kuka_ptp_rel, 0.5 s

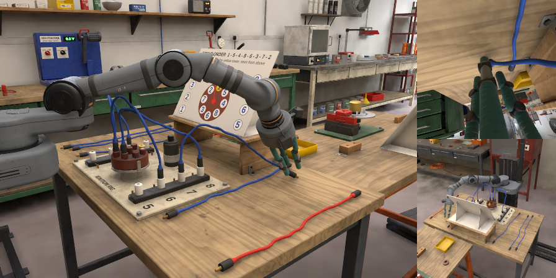R joints 12 26 68 48 21 53 72, 772 -322 51, 55 8 -83, -50 83 -25, 33. Torso joints 732. Base. Camera -46 -970 446, 58 76 -29, 79 -61 -1

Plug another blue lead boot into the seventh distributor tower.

PTP_REL {A1 2.08, A2 -3.57, A3 3.92, A4 -4.83, A5 -1.02, A6 -0.08, A7 2.17}
GRIP(0.3)
